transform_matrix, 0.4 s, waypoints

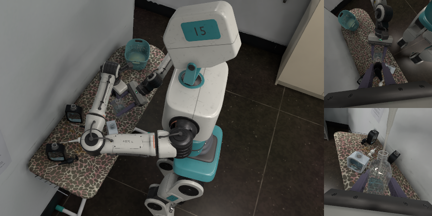R 417 -107 811, 65 44 -62, 70 -66 28, 61. L 395 -53 1001, 4 -33 -94, -86 46 -20, 29. Base. Camera 48 920 2207, 8 -62 -78, -96 -25 10
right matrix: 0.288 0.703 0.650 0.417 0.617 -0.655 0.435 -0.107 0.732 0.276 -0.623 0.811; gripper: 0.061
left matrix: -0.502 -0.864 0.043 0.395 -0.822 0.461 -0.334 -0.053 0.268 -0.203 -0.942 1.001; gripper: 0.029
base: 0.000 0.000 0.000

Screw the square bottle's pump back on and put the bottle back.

right matrix: 0.287 0.703 0.650 0.417 0.618 -0.655 0.435 -0.107 0.732 0.277 -0.623 0.811; gripper: 0.053
left matrix: -0.502 -0.864 0.046 0.398 -0.822 0.460 -0.337 -0.071 0.270 -0.206 -0.941 0.952; gripper: 0.000
